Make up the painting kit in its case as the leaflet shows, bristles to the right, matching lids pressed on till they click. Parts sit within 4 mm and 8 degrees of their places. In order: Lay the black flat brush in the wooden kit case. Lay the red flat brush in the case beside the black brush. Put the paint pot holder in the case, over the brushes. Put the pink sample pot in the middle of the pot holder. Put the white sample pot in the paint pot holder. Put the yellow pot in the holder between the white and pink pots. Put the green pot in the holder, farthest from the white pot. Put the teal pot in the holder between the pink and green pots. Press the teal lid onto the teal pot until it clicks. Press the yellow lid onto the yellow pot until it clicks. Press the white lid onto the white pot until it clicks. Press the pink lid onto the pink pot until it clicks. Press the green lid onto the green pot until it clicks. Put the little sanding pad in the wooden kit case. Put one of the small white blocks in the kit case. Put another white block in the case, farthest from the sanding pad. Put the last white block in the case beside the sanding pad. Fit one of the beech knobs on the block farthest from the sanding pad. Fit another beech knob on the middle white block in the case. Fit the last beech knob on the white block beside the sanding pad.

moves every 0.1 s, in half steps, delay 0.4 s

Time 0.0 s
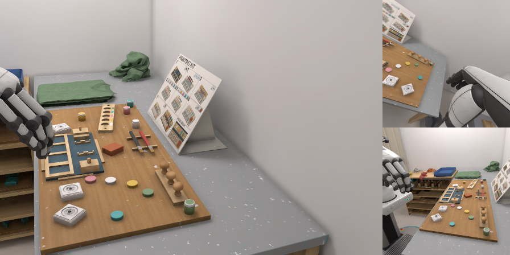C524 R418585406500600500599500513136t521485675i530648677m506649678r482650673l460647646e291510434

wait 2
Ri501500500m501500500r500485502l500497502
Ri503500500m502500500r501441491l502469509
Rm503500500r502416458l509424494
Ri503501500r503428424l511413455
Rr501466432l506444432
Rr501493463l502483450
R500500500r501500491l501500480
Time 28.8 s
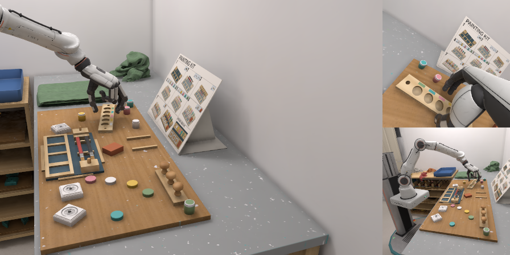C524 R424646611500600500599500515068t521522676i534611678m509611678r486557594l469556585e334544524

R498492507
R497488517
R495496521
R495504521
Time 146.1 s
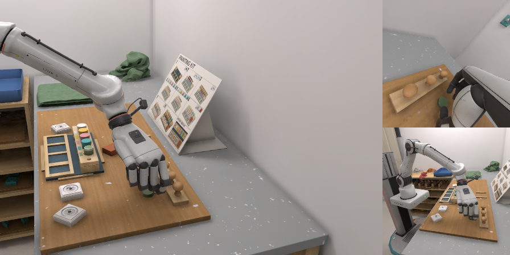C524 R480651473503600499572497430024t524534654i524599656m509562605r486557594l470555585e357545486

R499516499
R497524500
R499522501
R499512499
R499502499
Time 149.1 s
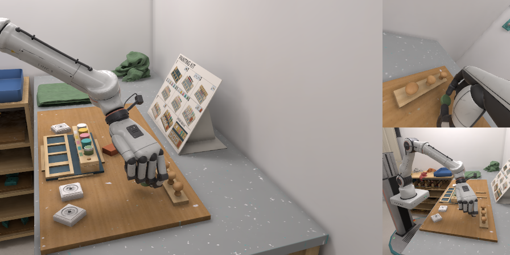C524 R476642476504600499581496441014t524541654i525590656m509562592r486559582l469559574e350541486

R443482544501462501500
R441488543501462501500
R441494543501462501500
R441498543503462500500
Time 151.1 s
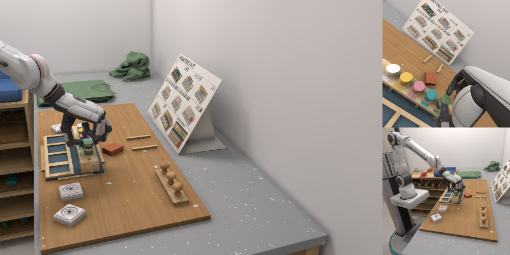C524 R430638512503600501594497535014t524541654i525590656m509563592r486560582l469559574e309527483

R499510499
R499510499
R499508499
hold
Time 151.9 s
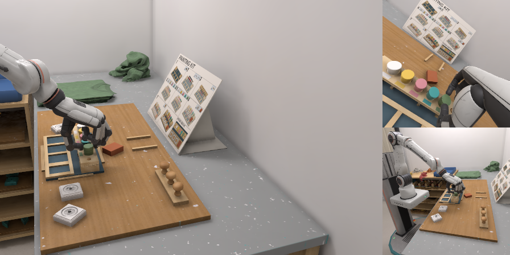C524 R430642512503600501594497535014t524541654i525590656m509563592r486560582l469559574e310527483

R500514500m500500498r500501498
R497518500
R497520500t501511497m500501498l500501499
R497520500
R499498499
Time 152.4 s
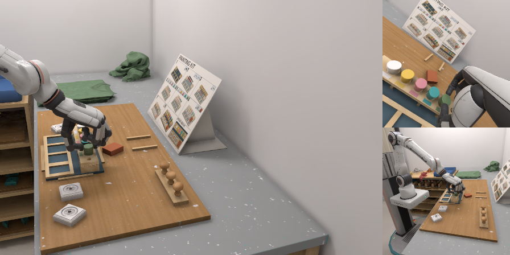C524 R430642512503600502594496535013t525541654i525589655m509563591r486560581l469559574e311527483

hold
hold
hold
hold
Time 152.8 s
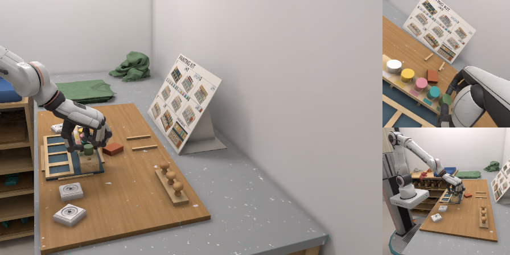C524 R430642512503600502594496535014t525541654i525589655m509564589r486561580l468560573e311527483

hold
R497502500t500506498i501495498
Rt500499500i500499500
Ri500501500
Rt500498500i500501500
Rt500498500i500502500
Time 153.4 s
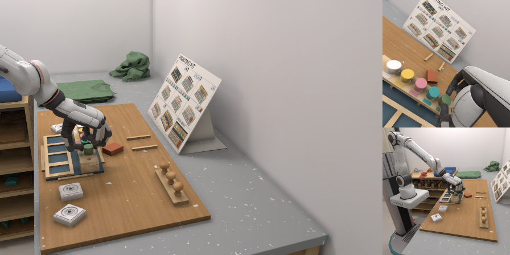C524 R430642512503600502594496535014t525541654i525589656m509564589r486561580l468560573e311527483

Rt500497500i500503500
Rt499494501i499507500m500498506r500499502l501497503
Rt499497500m500497510r500495505l500498504
Rm500497511r500497509l501497508
Rt500501500m500500509r500499505l501499505
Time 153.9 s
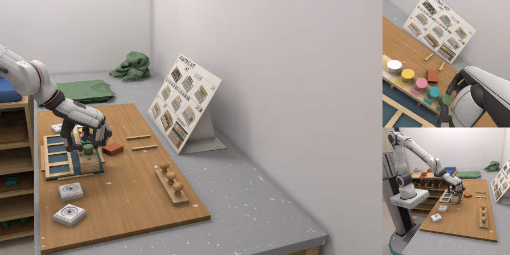C524 R430643512503600501594497535018t524538654i525592656m509564589r486561580l468560573e311527483

R500488500t500501500m500501506r500500503
R500470500m500501504r500500503l501500502
R501450504l500500502
R504438510m500500501r500500503l500500502
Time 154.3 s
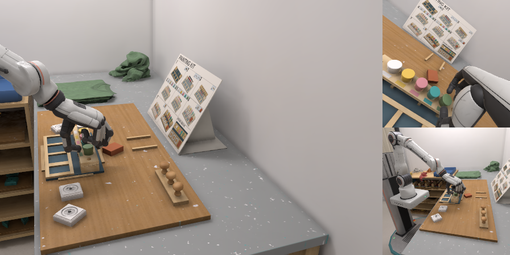C524 R430643512503600501594497535023t524535655i524598656m509561600r486557587l469556579e311527483

R511446520r500500503l500500503
R515472530m500500501r500500503
R514496528
R508502514l501499501
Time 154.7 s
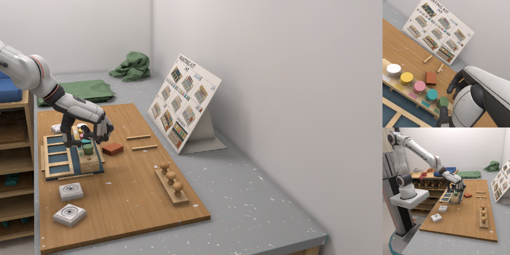C524 R431633513503600502594496535023t524536655i524598656m509562605r486557591l469556582e307527483

hold
hold
hold
Rt500499501i499501503
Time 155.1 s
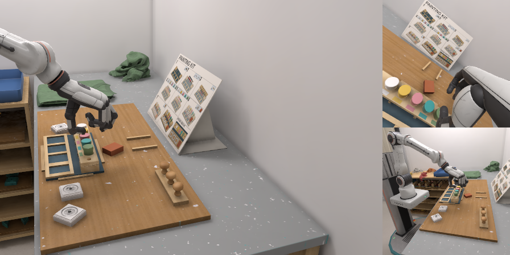C524 R433630518503600501594497535023t524536655i524598656m509562605r486557593l469556584e309527483

Rt500492511i497512514
Rt500477521i497530522
Rt499460520i498542517
Rt500459510i501535506
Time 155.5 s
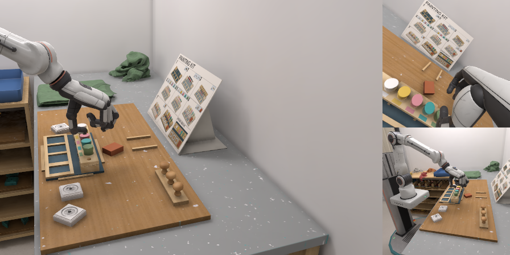C524 R434630518503600501594497535023t524535655i524598657m509562605r486557594l470555585e309527483

Rt498472500i502516499
Ri501507498
Rt498496499
hold
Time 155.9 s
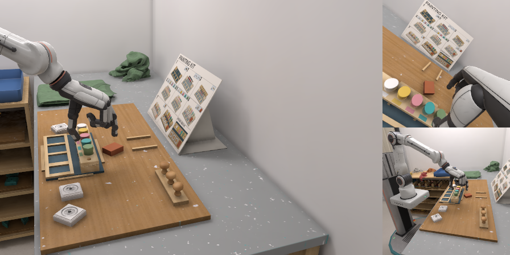C524 R434630518503600501594497535083t523497678i521642678m509562606r486557594l470555585e309527483

hold
R503492509500502500500t500510502i500495502
R507486516500506500500t500513502i500489502
R510488521500512500500t500514501
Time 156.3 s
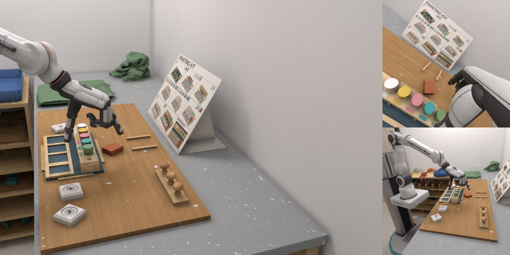C524 R434630518503600501594497535099t521484675i522648676m509562606r486557594l470555585e309527483

R511492523501520501500i500490500
R510496521499524501500i500489500
R510496519499524501500i500489500
R510498519500524500500t500501498i500489500
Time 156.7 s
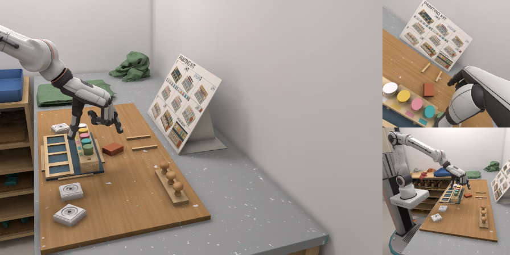C524 R435628521503600501595497530083t521496677i522638678m509562606r486557594l470555585e310527484

R508498517500524500500t500507500i500489500
R508498517499522499500t500511500i500489500
R508500517499522499500t500511500i500489500
R510502519500524500500t500509500i500489500
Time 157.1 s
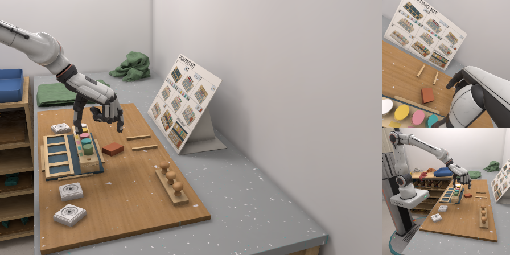C524 R437628526502600501599498512071t521501677i522625678m509562606r486557594l470555585e313527485

R510502519500524500500t500510500i500495500
R508506517500524500500t500510500i500495500
R507508516500522500500t500510500
R507512513499524501500t500499500i500496500
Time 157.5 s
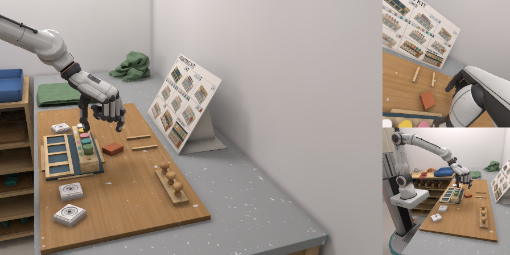C524 R439628530502600501600498495052t522513677i522611678m509562606r486557594l470555585e316528488

R506512511499524501500t500505499i500491499m500500497r500500498l500501498
R506514511500522500500t500503500i499500500m499500500r499500500l500501500
R504516507500522500500t500507499i500497499m500500499l500500499
R503518506500524500500t500502500i500505500m500500502r500500501l500500501
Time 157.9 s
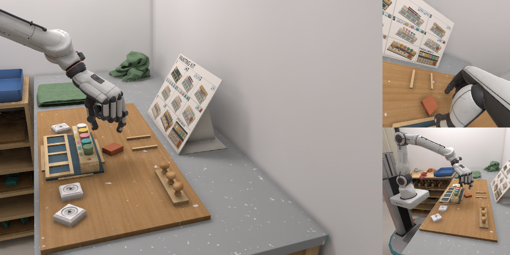C524 R441630533501600501597499476039t522523677i522606678m509562606r486557594l470555585e322529492

R501518507500524500500
R503520506500522500500
R501520504499522501500
R500524503499524501500
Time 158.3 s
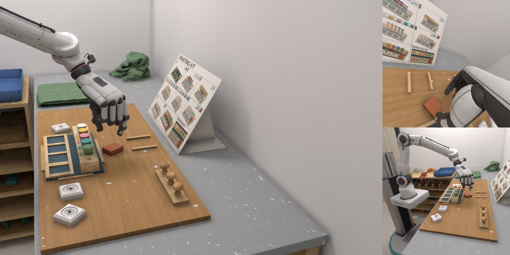C524 R443635536501600501590500457034t522527676i522604678m509562605r486557593l469556584e327531496

R501526501500522500500
R500530500500512500500
R499526499500504500500
R499516499
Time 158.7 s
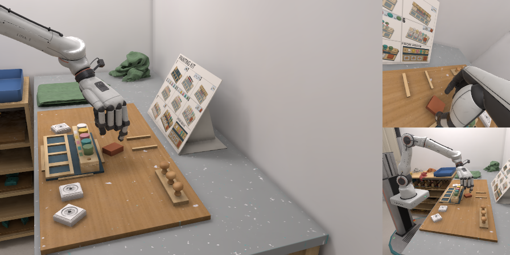C524 R443639537500600501583500444035t522527676i522606678m509562606r486557594l469556585e332534501

R499504499
hold
hold
hold
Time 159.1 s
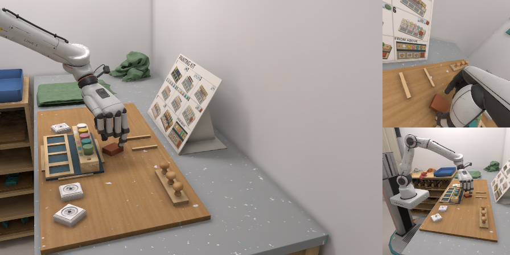C524 R444644537500600501579500439035t522527676i522606678m509562606r486557594l469556585e335536503

hold
R497496497
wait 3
R499508499
R499518499
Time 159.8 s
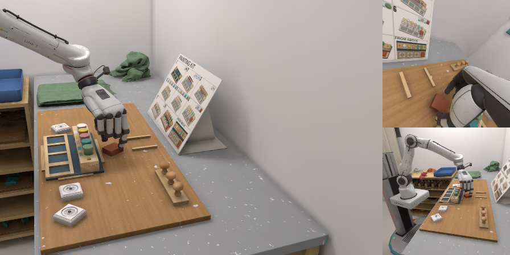C524 R443644537501600501579500439035t522527676i522606678m509562606r486557594l469556585e335535503

R499520499
R499514499
R499508499
hold
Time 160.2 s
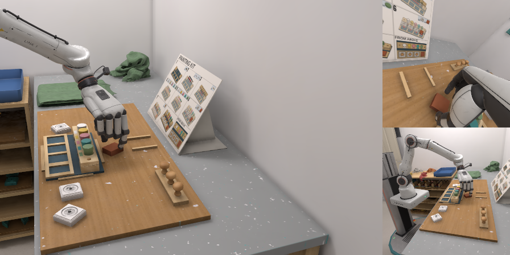C524 R443647537500600500579500439035t522527676i522606678m509562606r486557594l469556585e336536504

hold
Rt500503500i500498500
Rt500505500i500496500
hold
